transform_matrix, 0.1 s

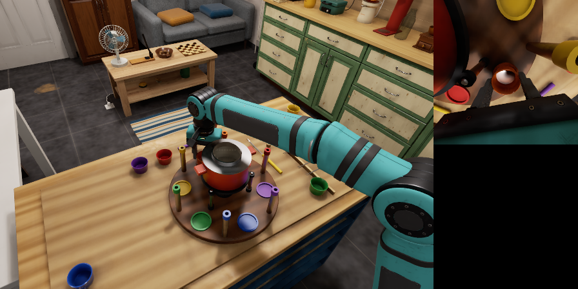R 775 137 60, 0 0 -100, 71 71 0, 55. Camera 223 486 726, 59 -43 -68, -57 -82 3
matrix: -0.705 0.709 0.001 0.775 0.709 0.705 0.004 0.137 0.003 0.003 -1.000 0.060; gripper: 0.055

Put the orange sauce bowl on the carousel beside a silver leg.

matrix: -0.705 0.709 -0.001 0.775 0.709 0.705 0.004 0.137 0.004 0.002 -1.000 0.059; gripper: 0.069
